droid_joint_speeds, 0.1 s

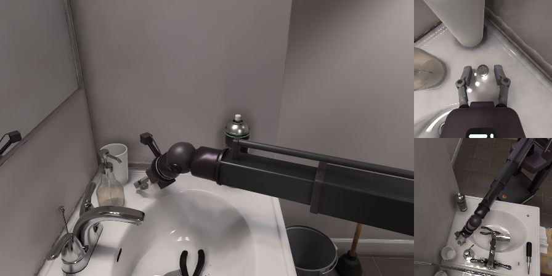R joints -24 183 178 -19 -44 -154, 961 366 885, 75 9 -66, 12 -99 -1, 40. Torso joints 514. Camera 272 774 1423, 65 -60 -46, -68 -73 0

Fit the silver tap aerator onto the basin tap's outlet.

[0.01, 0.017, 0.018, 0.13, -0.20, -0.11, 0.43, 0.000]
